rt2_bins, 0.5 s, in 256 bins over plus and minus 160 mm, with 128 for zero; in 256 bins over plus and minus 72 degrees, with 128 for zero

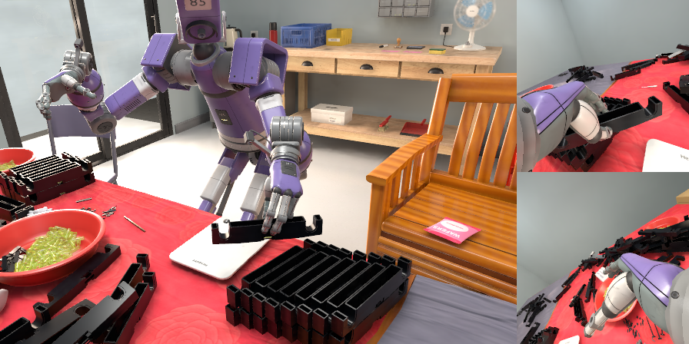R 552 -103 323, 24 89 -38, 95 -29 -9, 96, tips 15 -12 123, 21 106 124, 4 106 125, -13 107 122. L 564 500 132, 41 -9 -91, -69 -69 -24, 20, tips 15 -27 124, 24 -62 125, 6 -62 125, -10 -42 56. Camera 1169 872 557, -77 -50 -40, -53 85 -3

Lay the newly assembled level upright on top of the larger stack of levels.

0 128 128 128 128 128 128 0 128 128 128 128 128 128 128 128 128 128 128 128 137 194 129 127 129 171 241 128 128 128 128 128 128 128 128 128 128 128 128
